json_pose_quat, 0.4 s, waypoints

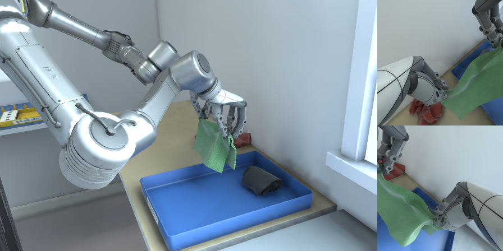R 603 -252 206, 4 1 -100, 99 12 4, 0, tips 17 39 135, 25 54 135, 7 57 137, -11 51 132. L 607 -73 205, 4 0 -100, -99 16 -4, 0, tips 17 -40 135, 27 -53 136, 7 -58 136, -11 -51 132. Base. Camera 198 -1016 571, 32 87 -37, 93 -37 -6
{"right": {"position": [0.603, -0.252, 0.206], "rotation": [0.014, 0.662, 0.749, 0.018], "gripper": 0.000, "thumb": [0.017, 0.039, 0.135], "index": [0.025, 0.054, 0.135], "middle": [0.007, 0.057, 0.137], "ring": [-0.011, 0.051, 0.132]}, "left": {"position": [0.607, -0.073, 0.205], "rotation": [0.016, -0.649, 0.761, -0.015], "gripper": 0.000, "thumb": [0.017, -0.040, 0.135], "index": [0.027, -0.053, 0.136], "middle": [0.007, -0.058, 0.136], "ring": [-0.011, -0.051, 0.132]}, "base": [0.000, 0.000, 0.000]}

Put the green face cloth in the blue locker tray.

{"right": {"position": [0.648, -0.350, 0.171], "rotation": [0.022, 0.662, 0.749, 0.027], "thumb": [0.021, 0.071, 0.121], "index": [0.020, 0.037, 0.127], "middle": [0.006, 0.046, 0.131], "ring": [-0.011, 0.052, 0.132]}, "left": {"position": [0.651, -0.170, 0.171], "rotation": [0.023, -0.649, 0.760, -0.024], "thumb": [0.021, -0.071, 0.121], "index": [0.021, -0.037, 0.128], "middle": [0.006, -0.048, 0.131], "ring": [-0.011, -0.052, 0.131]}}
